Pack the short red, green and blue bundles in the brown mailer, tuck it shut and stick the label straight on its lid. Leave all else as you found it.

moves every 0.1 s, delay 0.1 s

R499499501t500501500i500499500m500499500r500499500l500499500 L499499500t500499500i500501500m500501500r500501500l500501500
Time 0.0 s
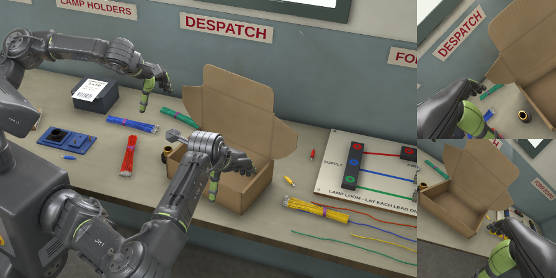C540 R506729483499600499555501583096t515488623i521606624m504606625r487607622l472604602e466695394 L460724562501600500444500417096t515512623i521394624m504394625r487393622l472396602e373687568

R509501502503500501500t500512501i500488501m500488500r500488500l500491505 L500504494494500498500t500489501i500512501m500512500r500512500l500509505
R524505503507500502500t500512501i500486501l500492504 L500512483485500494500t500488501i500514501r500512500l500508504
R539508504511501504500t500514501i500487500m500488500r500489500 L500518471475499492500t500486501i500513500m500512500r500512500
R549511506514501505500t500513500i500488500m500488500r500488500l501489503 L499520462466497490500t500487500i500512500m500512500r500512500l501511503
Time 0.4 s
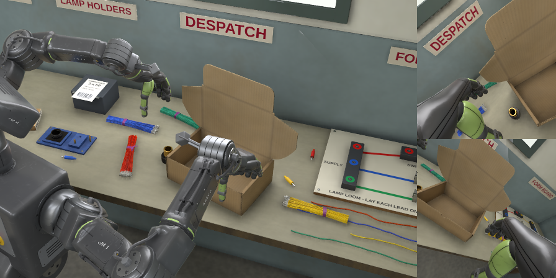C540 R516731484496600509556495583077t515501624i521591625m504594625r488594622l472594607e471700394 L461729554508598479444487418077t515499624i521409625m504406625r487406622l472406607e371692573

R553512508513499505500t500513500i500488500m500488500r500488500l500488502 L496515456458494490500t500489500i500505500m500512500r500512500l500506502
R552512510509497503500t500505500i500495500m500489500r500489500l500495501 L492507452452491492500t500495500i500505500m500505500r500505500l500505501
R544512511503495500500t500504500i500496500m500495500r500495500 L491498457453489494500t499500500i500501500r500503500l499502499
R534510512496492496500t500504500i500497500m500499500r500497500l500498499 L491491466457489497500t500490500i500507500m500502500
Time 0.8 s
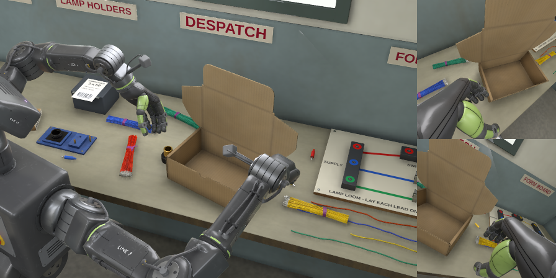C540 R538737489490597522553486584054t515511625i521581625m504581625r488581622l473585610e485714402 L459731533524563427449444435059t515490625i521416625m504416625r488416622l473416611e366708583

R527508511492491494500t500502500i500498500m500499500l500498499 L492486472460489499500t500500499i500501500m500501500r500502500l499499498
R523509510490491494500t501510499i500494499m500496499l500498500e536562554 L493480476458487502500t501487498i500507499m500505499
R520509510489491494500t500501500i500501500m500499500e527543557 L494475481455485504500t500503500i500499500m500501500l500499500
R514502511489491493500t500498500i500502500 L496471489452483506500i500498500
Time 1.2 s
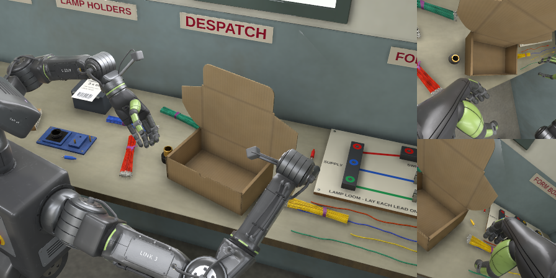C540 R549741492496600509540494592044t516519624i521576625m504578625r488580622l473582609e499736423 L457721521541510409460413472046t515482624i521422625m504419625r488418622l472415609e361722588

R508501508491493495500 L498468498451482508500
R504499503495496496500 L501469507451482510500e489520504
L505470515452482511500e489514503
L509474525452483512500e488510503
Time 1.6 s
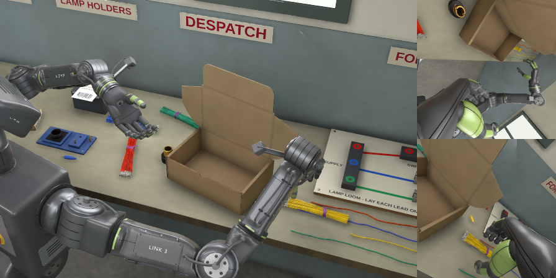C540 R552742494501600500533500594050t515514624i521579625m504580625r488580622l473582610e502737431 L459706525566459437473409531054t515488624i521418625m504418625r488418622l472415609e355731590

R498498500 L512477533452483513500e489502503
L514484541452482514500e487495503
L515488545452482514500
L515493550452482513500
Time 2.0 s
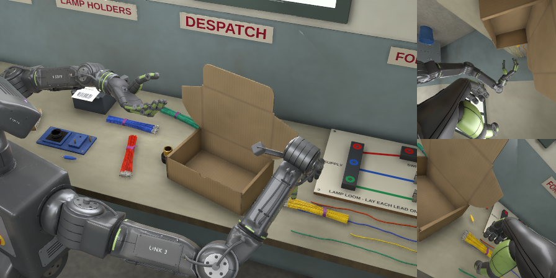C540 R552742495501600500533500594050t515514624i521579625m504580625r488580622l473582610e502737431 L467698544585448493474445580054t515488624i521418625m504418625r488418622l472415609e350728591

L515501553452483513500
L514506555453483512500
L513511555455482512500
L512516555456481511500
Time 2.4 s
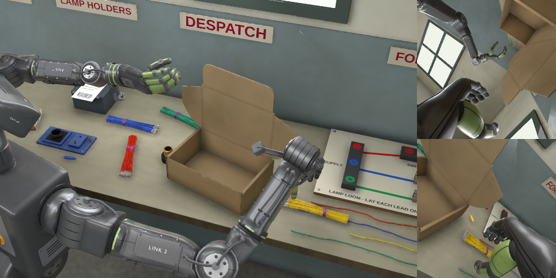C540 R552742494501600500533500594050t515514624i521579625m504580625r488580622l473582610e502737431 L474702570588479543456501590054t515488624i521418625m504418625r488418622l472415609e347715591

L510520552457481509500
L505515535470487506500
L501506513
hold
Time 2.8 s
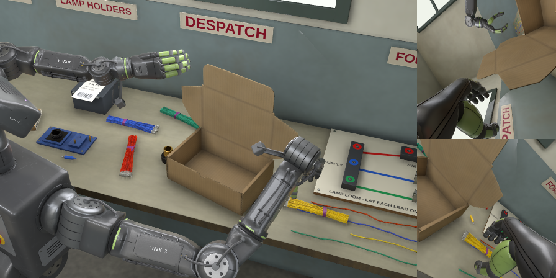C540 R552742495501600500533500594050t515514624i521579625m504580625r488580622l473582610e502737431 L476709586579509561439532573055t515488624i521418625m504418625r488418622l472415609e348709589

L498499498500500500500
hold
L499499499
R499499500
hold
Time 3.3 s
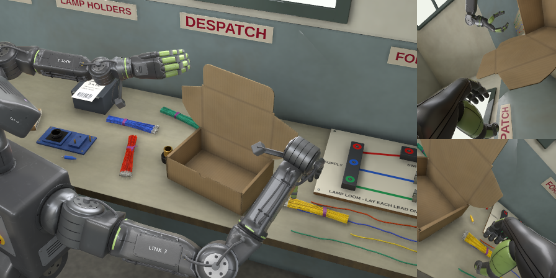C540 R552742494501600500533500594050t515514624i521579625m504580625r488580622l473582610e502737431 L476710586578509561439532573055t515488624i521418625m504418625r488418622l472415609e348709589

R498498500 L498498499
hold
L498498499
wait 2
L501513520481491504500
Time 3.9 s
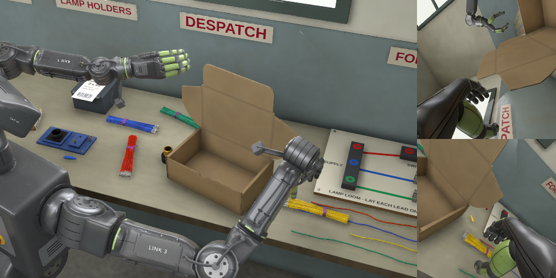C540 R552742495501600500533500594050t515514624i521579625m504580625r488580622l473582610e502737431 L476709585578509561439532573055t515488624i521418625m504418625r488418622l472415609e348709589

L504527541462482507500
L503535547454478507500
L500539542454476507500
R498498500 L496540536454474507500e520483488
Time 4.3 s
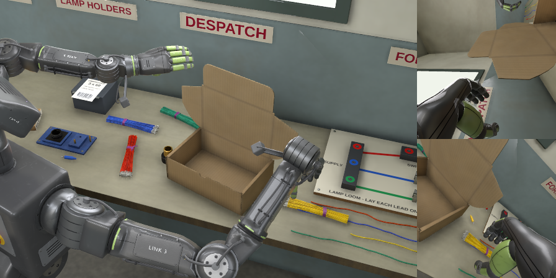C540 R552742494501600500533500594050t515514624i521579625m504580625r488580622l473582610e502737431 L477723601560550563422554531055t515488624i521418625m504418625r488418622l472415609e354704586

L494540530454473506500e522485487
L491539522455471506500e523493489
L490538515457470507500
L489536507460472507500
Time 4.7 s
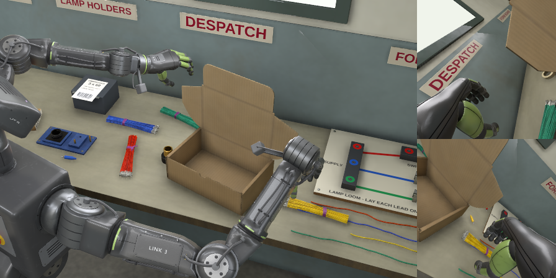C540 R552742494501600500533500594050t515514624i521579625m504580625r488580622l473582610e502737431 L474743612532589533419544461055t515488624i521418625m504418625r488418622l472415609e363701582

L489531501464474506500
L489524496471477505500
L491517494477482505500
L495509496487490503500
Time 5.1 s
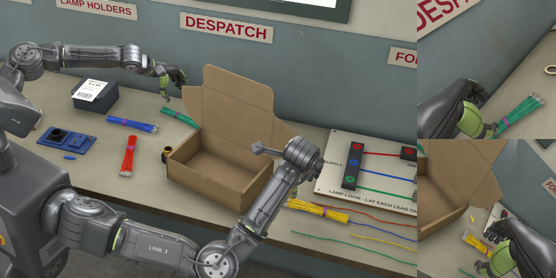C540 R552742495501600500533500594050t515514624i521579625m504580625r488580622l473582610e502737431 L469756611518598495439507421055t515488624i521418625m504418625r488418622l472415609e368707581

hold
hold
L498498500
hold
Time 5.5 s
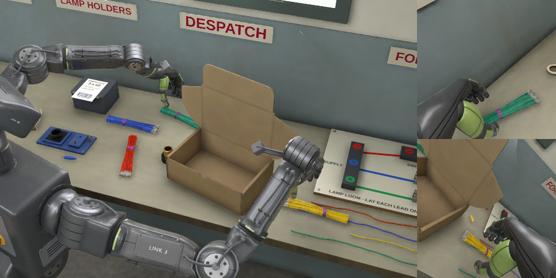C540 R552742495501600500533500594050t515514624i521579625m504580625r488580622l473582610e502737431 L468758610517598488443500418055t515488624i521418625m504418625r488418622l472415609e369707581

L499500500500500500500
L499510500e503501499
L499521501500501500500
L499525501
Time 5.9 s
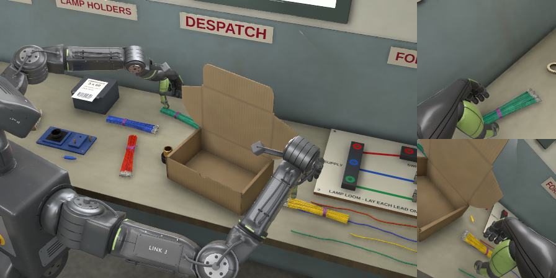C540 R552742494501600500533500594050t515514624i521579625m504580625r488580622l473582610e502737431 L468762610517598488443500418055t515488624i521418625m504418625r488418622l472415609e370708581

L499526500t500496500i500504500m500504500r500504500l500504500
L499521499t500494500i500503500m500502500
L499516499t500497500i500503500m500503500
L499511500t500493499i500504500m500502499
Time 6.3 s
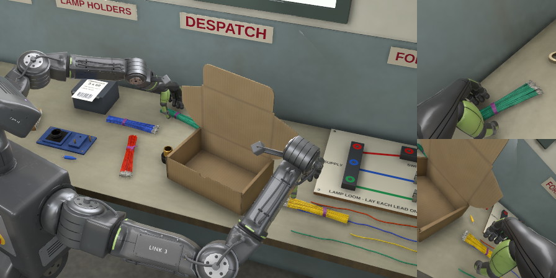C540 R552742495501600500533500594050t515514624i521579625m504580625r488580622l473582610e502737431 L469772610517598488443500418047t515484624i521421625m504421625r488421622l472419609e370713582

L498509500t500501500i500501500m500501500
L498505500
hold
hold
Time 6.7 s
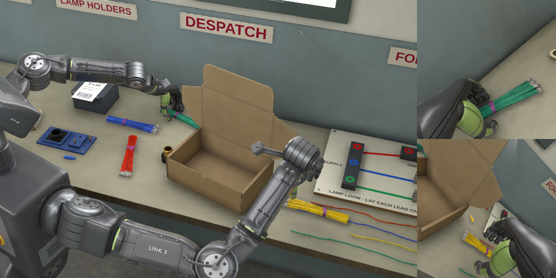C540 R552742494501600500533500594050t515514624i521579625m504580625r488580622l473582610e502737431 L469773611517598489443501418047t515484624i521422625m504422625r488422621l472419609e370714583

Lt500495500i500505500m500504501r500505500l500505500
Lt500495500
Li500505500m500504500l500505500
Lt500496500i500505500m499505500r500505500l500505500
Lt500496500i500504500r500505500l500505500
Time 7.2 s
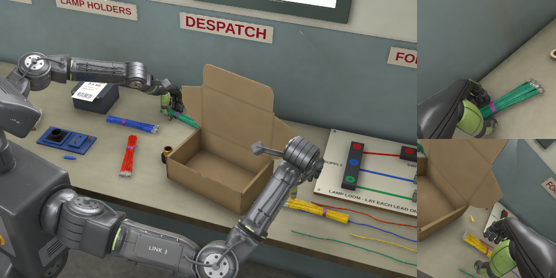C540 R552742495501600500533500594050t515514624i521579625m504580625r488580622l473582610e502737431 L469773611518598489443501418038t515479624i521428625m505424625r488426621l472425609e370714583

Lt500496500i500504500l500505500
Lt500496500i500504500m500504500r500505500l500505500
Lt500496500i500504500m500504501l500505500
Lt500496500i500504500r500504500l501505500
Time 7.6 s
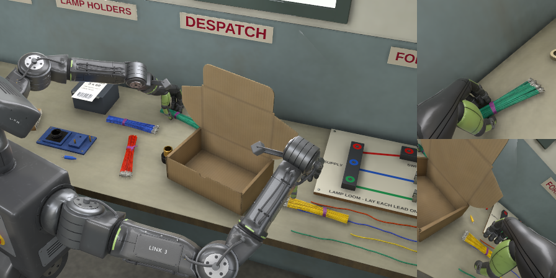C540 R552742495501600500533500594050t515514624i521579625m504580625r488580622l473582610e502737431 L469773611517598489443501418029t515475624i521433625m504428625r488431621l472432609e370714583

Lt500495500i500505500m500504500r500504500l501505500
Lt500495500i500505500m500505500r500504500l500505500
Lt500501500i500499500r500504500l500505500
Lm500504500r500505500l500505500
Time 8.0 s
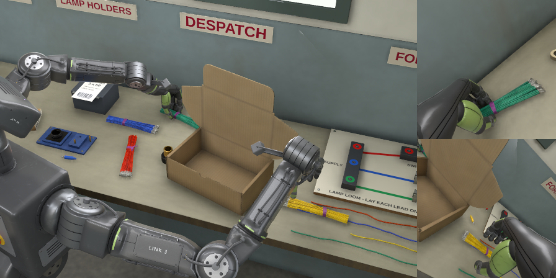C540 R552742494501600500533500594050t515514624i521579625m504580625r488580622l473582610e502737431 L469773611517598489443501418024t515472625i521436626m504431625r488436621l472438609e370714583

Lt500500499m500504500l500499500
Lm500504501r500505500l500498500
Lm500504501r499500500
Lm500504500
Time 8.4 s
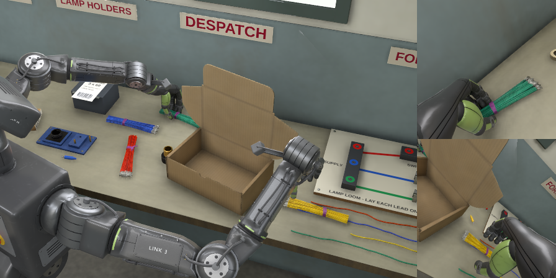C540 R552742494501600500533500594050t515514624i521579625m504580625r488580622l473582610e502737431 L469773611517598489443501418024t516474624i521435626m504435625r488439622l472438609e370714583

Lm500505500
Lr500499500
Lt499498500i500501500m500499501l500501500
Lt500490498i500505499m500501500r501500500
Lt501482495i500509497m500503499r500501500
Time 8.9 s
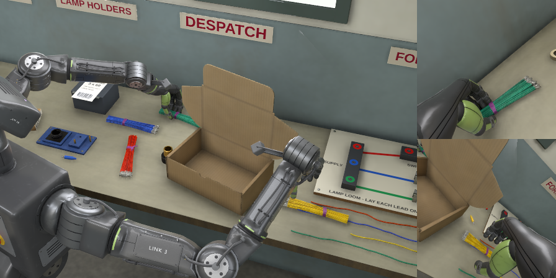C540 R552742494501600500533500594050t515514624i521579625m504580625r488580622l473582610e502737431 L469773611517598489443501418021t515473624i521436625m505437625r487438621l472439609e370714583

Lt502478493i499511496m500505498r500502499l500501500
Lr500503499
Li499512497m500506498l500502500
Li500512497r500502500
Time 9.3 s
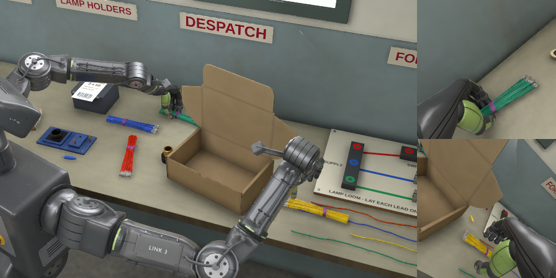C540 R552742494501600500533500594050t515514624i521579625m504580625r488580622l473582610e502737431 L469773611517598489443501418019t516471624i520436625m504437624r487439621l472441609e370714583

hold
hold
R499495500e500495500 L498500498e502497499
R499488500e500489500 L498493498e502490499
R499480499e500483501 L498484499e501484500
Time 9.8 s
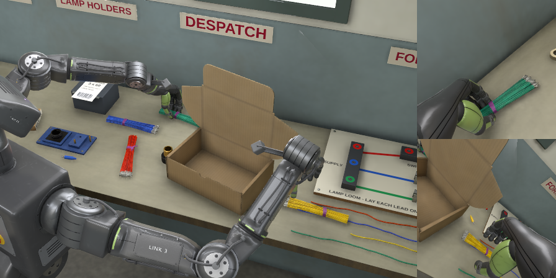C540 R552740495501600500533500594050t515514624i521579625m504580625r488580622l473582610e502735431 L468773611517598488443500418019t516471624i521436626m504438625r487439621l472441609e370712583

R498474499e501478502 L499475500t500487497i500509498m500504499l500499500e501478500
R498470500e501475504 L499469500i500509497e501475499
R498473500e501476503 L499471499t500484496i500510497e501476499
R499476500e500477501 L498475499t501482495e501477499
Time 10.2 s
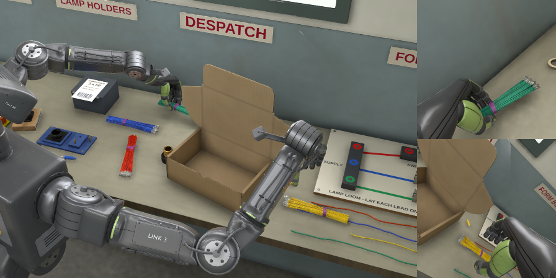C540 R552728495501600500533500594050t515514624i521579625m504580625r488580622l473582610e502725432 L469761611517598488443500418019t516472624i521437625m504438625r487439621l472440609e370702583

R499478499e500479501 L498478500t501481494m500505498e501480499
R498479499e500481501 L499479500t501479493i499511496r500503499e501482500
R498479500e500480501 L499478500e501481500
R499477500500500500500e500477501 L498477500m500506498e502478499
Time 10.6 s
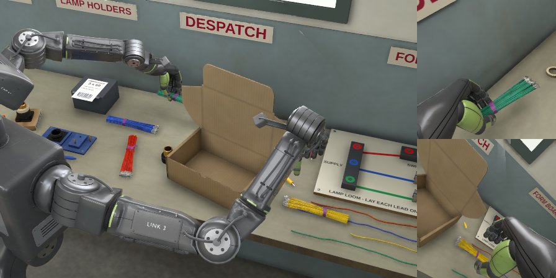C540 R552719494501600500533500594050t515514624i521579625m504580625r488580622l473582610e502716432 L469752610517598488443500418019t516471624i521436625m504438625r487439621l472440609e370693583

R499478500e500479501 L498479500e501480499
R498482499e500482499 L499483499e502483500
R498489500e499486497 L499489499e502487500
hold
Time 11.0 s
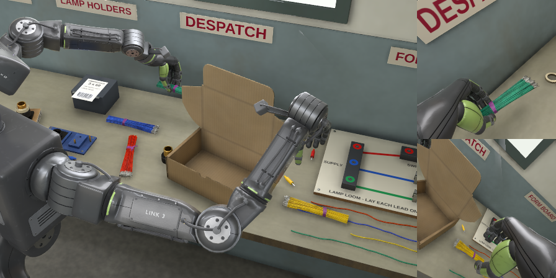C540 R552712495501600500533500594050t515514624i521579625m504580625r488580622l473582610e502708431 L469745611517598488443500418019t516471624i521436625m504438625r487439621l472440609e370685583

hold
R498499499
hold
hold
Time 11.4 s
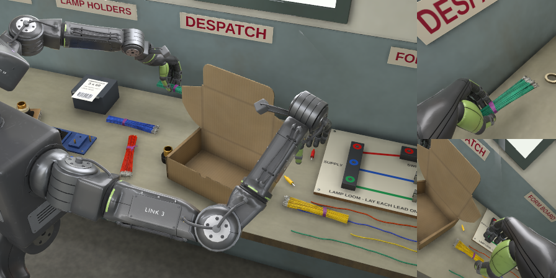C540 R552713495501600500533500594050t515514624i521579625m504580625r488580622l473582610e501708431 L469746611517598488443500418019t516471624i521436625m504438625r487439621l472440609e370685583

R486501508499500501500 L497482498
R472504518497499501500 L497466496
R461506526496498501500 L496453495
R456507529496498502500 L496448493e498476493
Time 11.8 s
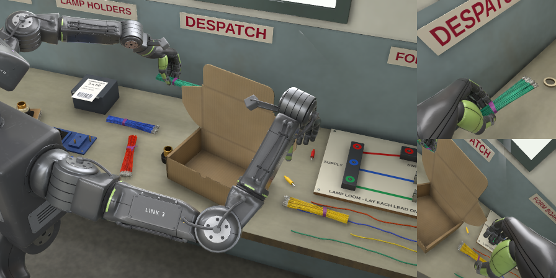C540 R542715501499600496532504595050t515514624i521579625m504580625r488580622l473582610e501709431 L468734609517598488443500418019t516471624i521436625m504438625r487439621l472440609e368679582

R455508531496498502500 L496444493e499474491
R455508531496498502500 L497444493e500477490
R455508531496498502500 L497444493e502480490
R455508532496498502500 L496445494e504480488
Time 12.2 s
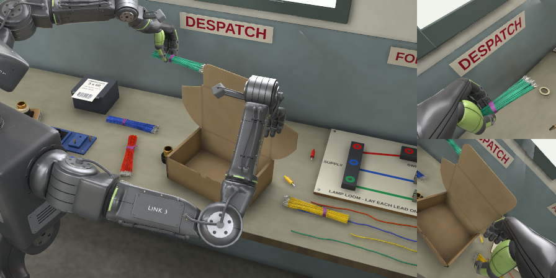C540 R523719514497599490529510595050t515514624i521579625m504580625r488580622l473582610e503713439 L467710606517598488443500418019t516471624i521436625m504438625r487439621l472440609e368669578

R454508532496497503500 L496445494e505480486
R454507531496497503500e502504532 L496448494e508482485
R455508531495498502500e502498529 L497458494e508486487
R455508530495498502500e501496531 L497470496t500480493r501502500e507491490
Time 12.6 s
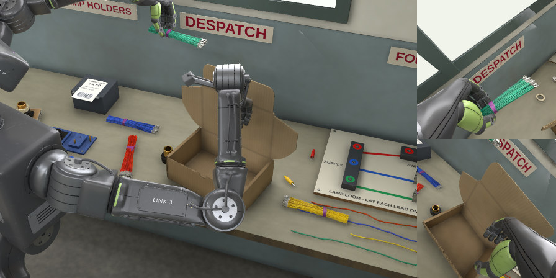C540 R504723528494598483525518595050t515514624i521579625m504580625r488580622l473582610e503715452 L466689604517598488443500418019t516471624i521436625m504438625r487439621l472440609e370661573

R455508531496498502500e500494531 L498484498
R454508531496498502500e498495534
R455508531496498502500e496495535 L498499500
R455509532497498502500e493497537
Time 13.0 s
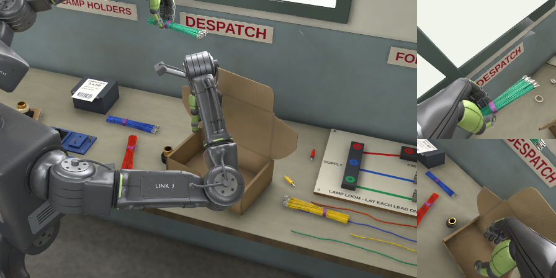C540 R485727541492597476522525594050t515514624i521579625m504580625r488580622l473582610e503712467 L466685603516598488443499418019t516471624i521436625m504438625r488439622l472440609e371660571

R456510532498499501500e490499539
R457511533e486504541
R459512534e483506541
R460513535501500500500e481506539
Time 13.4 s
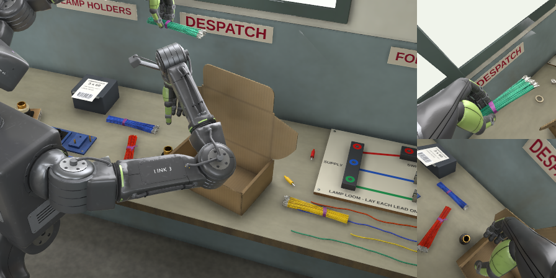C540 R466732555491596474520528594050t515514624i521579625m504580625r488580622l473582610e497713485 L466685604516598488443500418019t516471624i521436625m504438625r488439622l472440609e371660571

R463515536504502499500e481506534
R465516538507503497500
R469518539509504496500
R472519540511505495500
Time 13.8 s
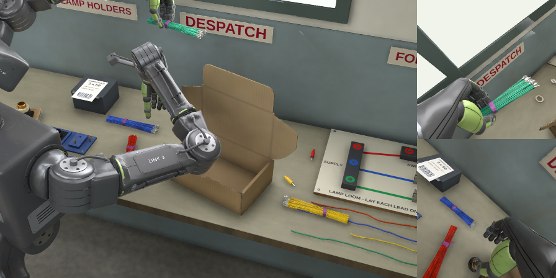C540 R452740572493598482525519595050t515514624i521580625m504580625r488580622l473582610e488716499 L466685604517598488443500418019t516471624i521436625m504438625r488439622l472440609e371660571

R473521540512505495500
R473522539512505495500
R472523537509504496500
R471524534506503497500 Lt499481493r500503499
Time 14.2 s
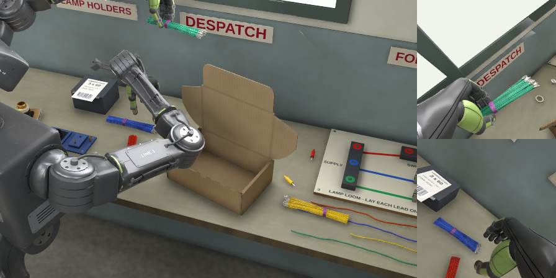C540 R440750590499600497532503595050t515514624i521580625m504580625r488580622l473582610e477721509 L466685604517598488443500418019t516471624i521436625m504438625r488439622l472440609e371660571

R475520525504502498500
R482514516
R491507507
hold
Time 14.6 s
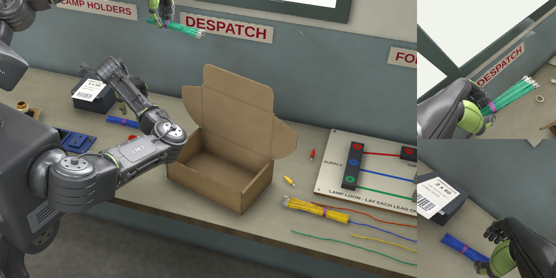C540 R432756598501600500534500594050t515514624i521580625m504580625r488580622l473582610e469724515 L465685604517598488443500418019t515471624i521436625m504438625r487439622l472440609e371660571

R501499499
hold
hold
hold
hold
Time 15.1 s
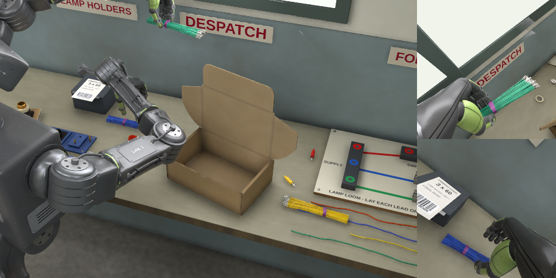C540 R432756598501600500534499594050t515514624i521580625m504580625r488580622l473582610e469724515 L465685604517598488443500418019t515471624i521436625m504438625r487439622l472440609e371660571

R501499498
hold
hold
hold
R499510500500499500500
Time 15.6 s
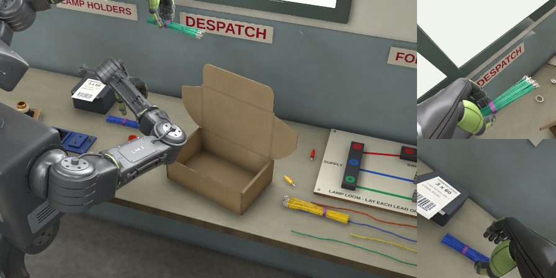C540 R432756598500600500534499594050t515514624i521580625m504580625r488580622l473582610e469724514 L466685604517598488443500418019t515471624i521436625m504438625r487439622l472440609e371660571

R500522501500498500500e500507497
R500527500
R500526499500499501500t500504500i500496500m500496500r500496500l500497500 Lt500481494m501507497
R499522499t500506500i500497500m500498500l500496500
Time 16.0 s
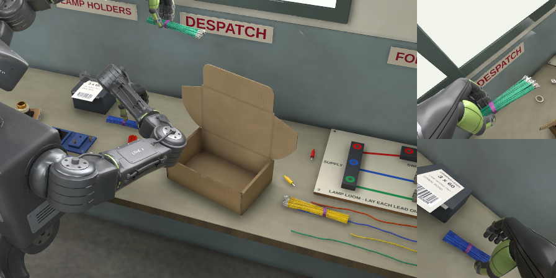C540 R432766599500600500532500595050t515514624i521579625m504579625r488580622l473582610e469728513 L466685604517598488443500418019t515471624i521436625m504438625r487439622l472440609e371660571

R500516499t500504500i500497500m500497500l500498500
R499512499t500507499i500497500m500498499l500498500
R499510499t500499500i500500501m500499500
Rt500498500i500499500m500499500
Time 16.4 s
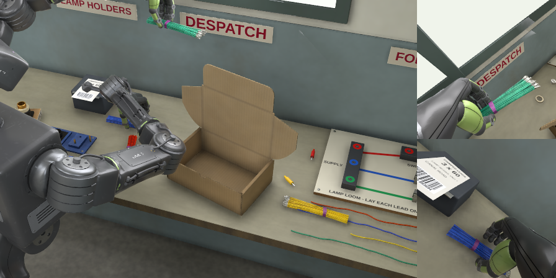C540 R432773599499600500532500595039t515521624i521575625m504576625r488576622l473578610e468732512 L465685604517598488443500418019t515471624i521437625m504438625r487439621l472440609e371660571

R500500499
Rt500499500
Rt500504500i500495500m500495500r500495500l500497500
hold
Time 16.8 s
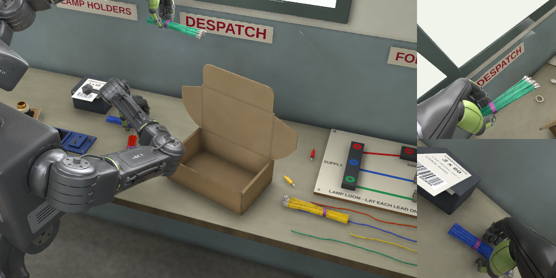C540 R432774599500600500532500595040t515519624i521573625m504574625r488575622l473577610e468732511 L465685604517598488443500418019t515471624i521437625m504438625r487439621l472440609e371660571

Rt500504500i500495500m500495500r500495500l500497500
Rt500504500i500495500m500495500r500495500l500497500
Rt500504500i500495500m500495500r500495500l500496500
Rt500504500i500495500m500495500r500495500
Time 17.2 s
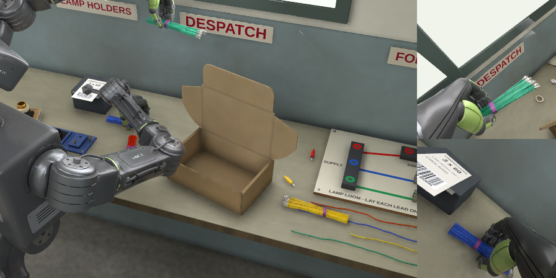C540 R432774599500600500532500595027t515524624i521566625m504567625r488568622l473572610e468732511 L465685604517598488443500418019t515471624i521437625m504438625r487439621l472440609e371660571

Rt500504500i500495500m500495500r500494500l500496500
Rt500499500i500495500m500495500r500494500l500495500
Rt500504499i500498499m500499499r500494500l500491500
Rt500513497i500496498m500499499r500498499
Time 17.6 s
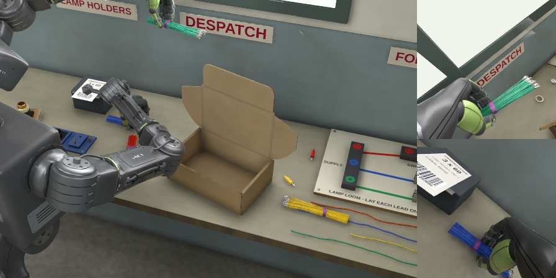C540 R432774599500600500532500595024t516524625i521562626m504563625r487562622l472566610e468732511 L465685604517598488443500418019t515471624i521437625m504438625r487439621l472440609e371660571

Rt501522493i500493497m500498498r500498499
Rt501523493i500490497m500496498r500497499
Rt500521494i499488497m500494498l500499500
Rt500519494
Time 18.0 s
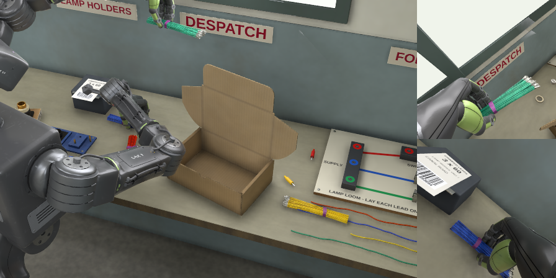C540 R432774599500600500532500595021t517528624i521564625m504564625r487563622l472561610e468732511 L466685604517598488443500418019t515471624i521437625m504438625r487439621l472440609e371660571

Ri499488496
Rr501496498
hold
R500491499
